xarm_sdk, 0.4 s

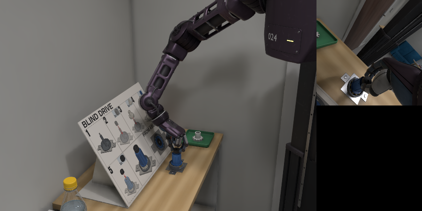R 240 -350 74, 0 1 -100, -77 64 1, 18, tips 14 24 104, 20 53 105, 5 55 105, -8 35 47, -18 35 43. Base. Camera 728 666 674, -36 -86 -36, -92 39 -2
arm.set_servo_cartesian([239.9, -350.5, 74.1, 179.6, 0.6, -130.1])
arm.set_gripper_position(188)
arm.move_thumb(14.2, 23.8, 104.3)
arm.move_index(20.2, 53.1, 104.8)
arm.move_middle(5.2, 55.4, 104.9)
arm.move_ring(-8.3, 35.5, 47.0)
arm.move_little(-18.4, 35.1, 42.9)
base.move(0.0, 0.0, 0.0)

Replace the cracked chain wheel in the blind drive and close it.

arm.set_servo_cartesian([243.4, -347.4, 74.8, 179.7, 0.2, -79.4])
arm.set_gripper_position(29)
arm.move_thumb(10.3, 41.7, 98.3)
arm.move_index(19.1, 47.7, 103.2)
arm.move_middle(5.1, 48.7, 102.3)
arm.move_ring(-8.3, 36.5, 47.0)
arm.move_little(-18.1, 35.2, 43.0)
base.move(-0.1, 0.1, 0.0)
